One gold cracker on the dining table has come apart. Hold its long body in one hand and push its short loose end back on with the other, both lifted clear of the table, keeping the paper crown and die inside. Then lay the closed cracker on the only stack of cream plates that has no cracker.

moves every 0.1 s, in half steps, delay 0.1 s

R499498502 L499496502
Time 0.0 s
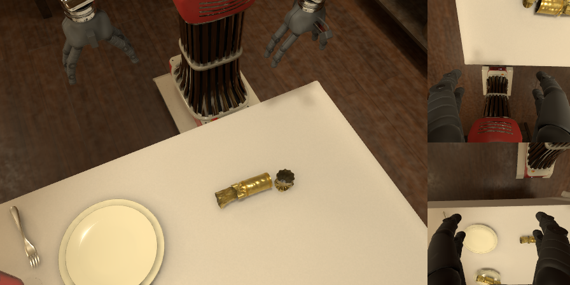C562 R439659387500600500591500542126t518426647i518574647m482574647r482426647e396637446 L558676416500600500409500458126t518574647i518426647m482426647r482574647e602632483

R506500500500498500500t500504500i500496500m500496500r500504500 L500500500498502501500t500496500i500504500m500504500r500496500
R515506495498494501500t500507500i500493500m500493500r500507500e505510488 L503504495494504500500t500493500i500507500m500507500r500492500
R530516489498486501500t500510500i500490500m500490500r500510500e510518476 L505510488490508501500t500490500i500510500m500510500r500490500
R544530481498478501500t500510500i500490500m500490500r500510500e518516470 L506516479484512501500t500490500i500510500m500510500r500490500
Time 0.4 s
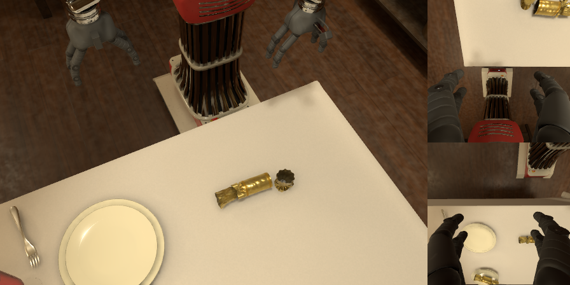C562 R443661386500600499588500547117t518433647i518566647m482566647r482434647e397639443 L559677414500600496408498461117t518567647i518433647m482433647r482566647e603632484

R562538475496472501500t500509500i500490500m500490500r500510500 L509522472478516502500t500491500i500504500m500504500r500496500
R575544472496468501500t500506500i500496500m500496500r500504500 L512528469473520502500i500504500m500504500r500496500
R582548467496466501500t500504500i500496500m500496500r500504500 L513528467471522502500t500503501i500505501m500505501r500495501
R580548468494466502500t500498501i500494501m500494501r500506501 L513528465471520502500t500493502i500523501m500523501r500477501
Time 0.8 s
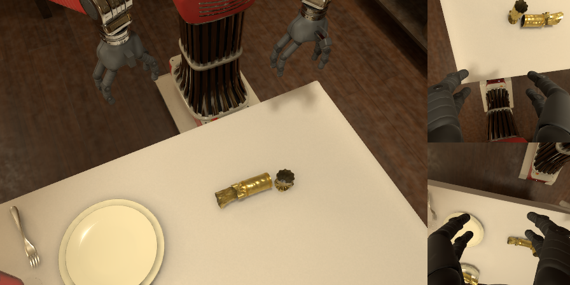C562 R458671379499600497575503566099t518443647i518558647m482558647r482442647e405639436 L561684407496597478404491475103t518559647i518440647m482440647r482560647e610637486

R580548468494464500500t500509501i500477500m500477500r500523500 L512530463471520502500t500502500i500501500m500501500r500499500
R580548468494464500500t500499499i500500499m500500499r500500499 L511530466471522502500t500499499i500498499m500498499r500502499
R578548468496466499500t500501499i500502499m500502499r500498499 L513530467471522502500t500502498i500490498m500490498r500510498
R578548468496466499500t500497499i500511499m500511499r500489499 L513530465470522503500r500505499
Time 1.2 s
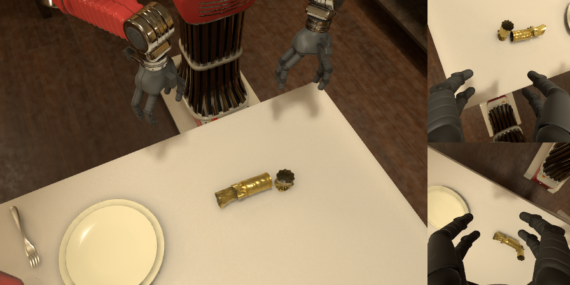C562 R476683372499600494554506584090t518444647i518550647m482550647r482450647e416639428 L564691398490590459401486494098t518558647i518444647m482444647r482556647e618644488

R580548468494464502500e562502469 L513530465470522503500
R580548466494464502500 L513530465471522502500i500499500m500499500
R578546467494466500500 L513530465471520502500
R578548467494466500500 L513530465471520502500
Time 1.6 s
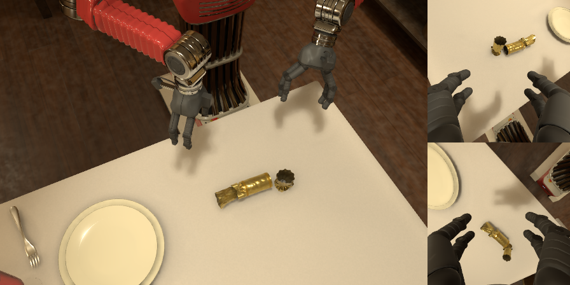C562 R494694364500600490529509595095t518444647i518555647m482555647r482445647e431641421 L566698389480579442402485514100t518558646i518442646m482442646r482558647e625653490

R578548468494464500500 L513532465471522502500
R580548468494464502500 L514532464471522502500e521550506
R580548468494466502500 L513530465471520502500e516550504
R580548468496466499500 L513530465470520503500e513554502
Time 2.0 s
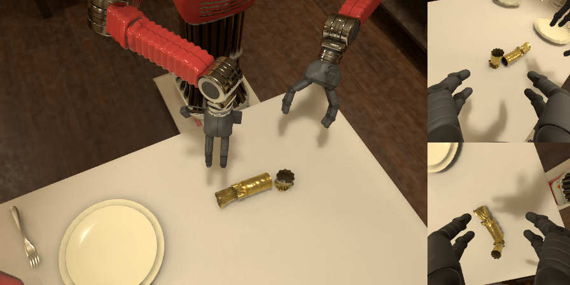C562 R512705356502599487503513599095t518444647i518555647m482555647r482445647e447647416 L569705380468565431406488532100t518558646i518442646m482442646r482558647e630664491

R580548468494464500500 L512532463470522503500
R578548467494464502500 L514532462471522502500
R572544468494468502500 L513528467473518502500
R563536473494474500500 L510524472476516503500
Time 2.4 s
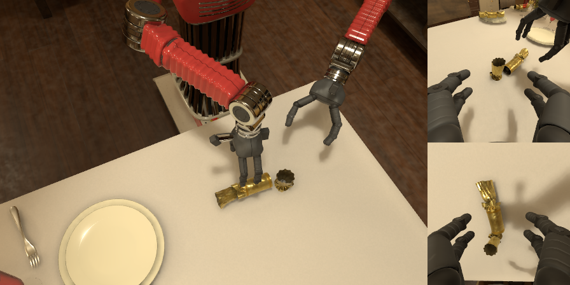C562 R531718348505599485474516595095t518444647i518555647m482555647r482445647e467656413 L571713371454547425413496550100t518558646i518442646m482442646r482558647e631678491

R549524481496478499500 L506518479482514501500
R531516487498486501500 L506512486487508500500
R517508493498492501500 L502504493492504500500
L499498498
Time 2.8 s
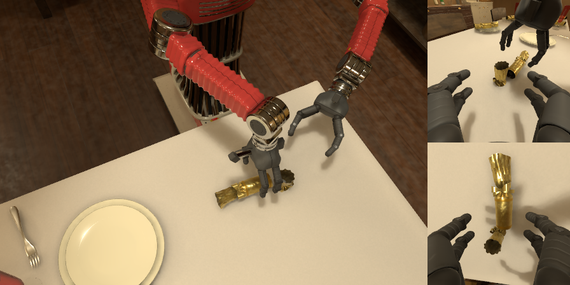C562 R538722345506599485464517592095t518444647i518555647m482555647r482445647e478662414 L573716368450541424417500555100t518558646i518442646m482442646r482558647e629688490

R498496501498500499500
hold
hold
hold
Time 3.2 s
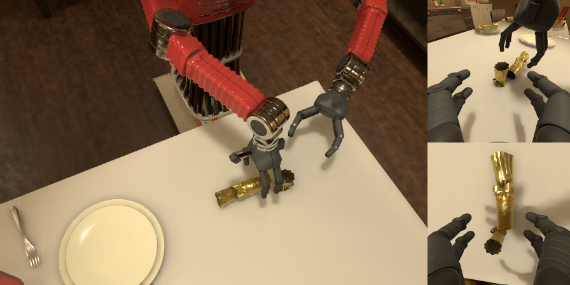C562 R537722345506598484465517592095t518444647i518555647m482555647r482445647e477662414 L572715368450541424416500555100t518558646i518442646m482442646r482558647e629688490

R499494502
R499492502 L499494504
hold
L499494502
hold
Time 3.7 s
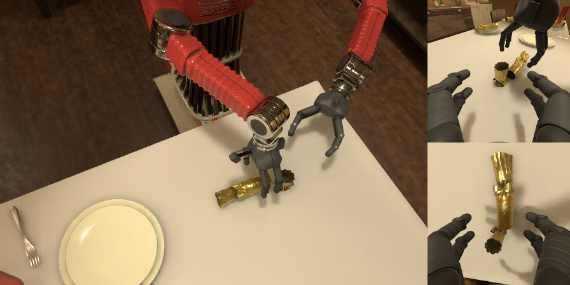C562 R537721345506598484465517592095t518444647i518555647m482555647r482445647e477661414 L573715368450541424416500555100t518558646i518442646m482442646r482558647e630688490

hold
R497506503t500505500i500498500m500498500r500502500
R493516504t500508500i500495500m500495500r500505500
R490530501i500495500m500495500r500505500
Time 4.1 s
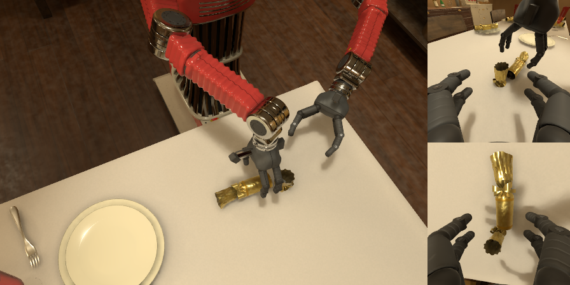C562 R536724345506598484465518592087t518450647i518553647m482553647r482447647e475662413 L572715368450541424416500555100t518558646i518442646m482442646r482558647e630688490

R490540501t500502500i500495500m500495500r500505500
R492546502i500495500m500495500r500505500
R492550502i500495500m500495500r500505500
R494540502t500501500i500495500m500495500r500505500
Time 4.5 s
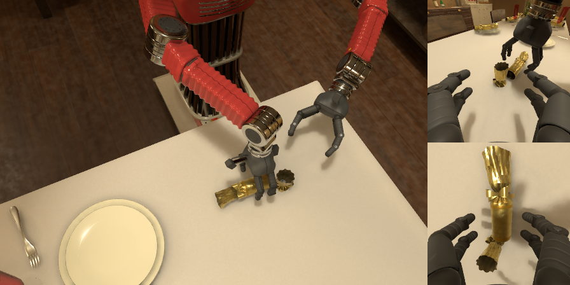C562 R535734345506598484465517592081t518451647i518548646m482548646r482452646e473667412 L572715368450541424416500555100t518558646i518442646m482442646r482558647e630688490

R497532503t500503500i500495500m500495500r500505500
R501518502t500504500i500495500m500495500r500505500
R501508502t500504500i500495500m500495500r500505500
R501502502t500503500i500495500m500495500r500505500
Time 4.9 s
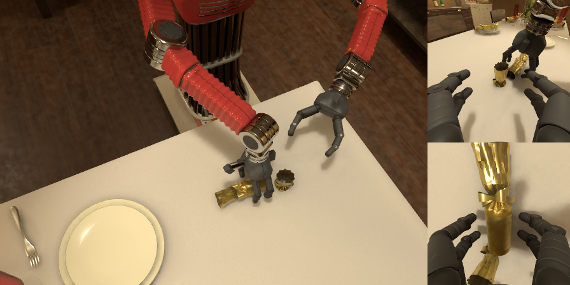C562 R535739345506598484465517592071t518455647i518541646m482541646r482459646e473669412 L572715368450541424416500555100t518558646i518442646m482442646r482558647e630688490

Rt500504500i500495500m500495500r500505500
Rt500505500i500495500m500495500r500505500
Rt500505500i500495500m500495500r500505500
Rt500505500i500495500m500495500r500505500
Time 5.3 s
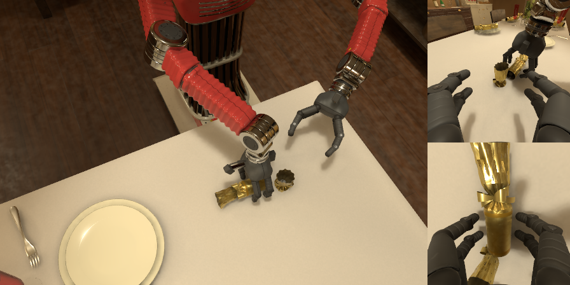C562 R535740345506598484465517592061t518460647i518536647m482536647r482464647e473670412 L572715368450541424416500555100t518558646i518442646m482442646r482558647e630688490

Rt500505500i500495500m500495500r500505500
Rt500505500i500495500m500495500r500505500
Rt500505500i500495500m500495500r500505500
Rt500505500i500495500m500495500r500505500
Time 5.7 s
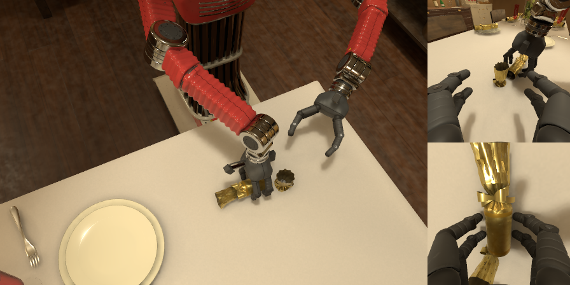C562 R535739345506598484465517592048t518467647i518530647m482530647r482470647e473669412 L572715368450541424416500555100t518558646i518442646m482442646r482558647e630688490

Rt500505500i500495500m500495500r500505500
Rt500505500i500495500m500499500r500501500
Rt500501500i500499500m500499500
Rt500505498i500493498m500492498r500508498
Rt500509497i500487496m500485496r500515496
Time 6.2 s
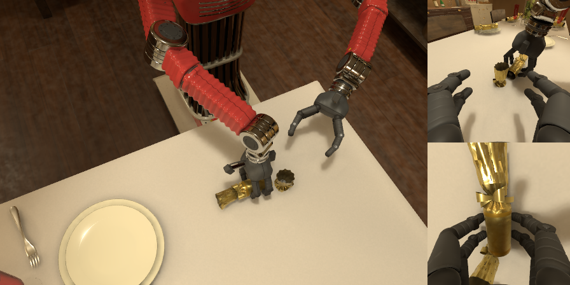C562 R535739345506598484465517592043t518469647i518528647m482529647r482470647e473669412 L572715368450541424416500555100t518558646i518442646m482442646r482558647e630688490

Rt500513497i500482495m500482495r500519495
hold
Rt500511497
R496490501501500498500
